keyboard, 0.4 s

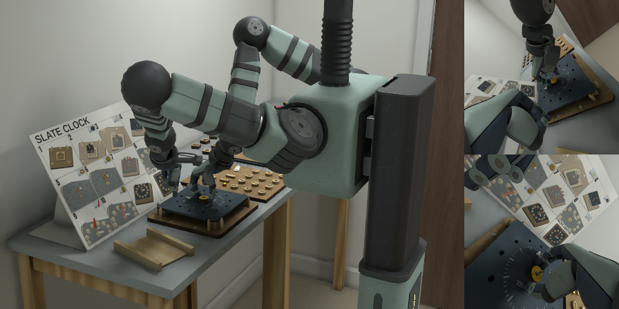R -73 691 1592, 1 100 0, -72 1 69, 32, tips 11 17 104, 20 62 105, 6 62 105, -8 34 53. L -140 631 1474, -1 100 0, -6 0 -100, 0, tips 18 -37 67, 14 -41 105, 5 -36 62, -8 -34 55. Base. Camera 741, 0 34 94, 100 0 0

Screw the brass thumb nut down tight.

R> f2 w1 q30 x1 thumb 0 2 0 middle 0 -1 0 ring 0 0 2
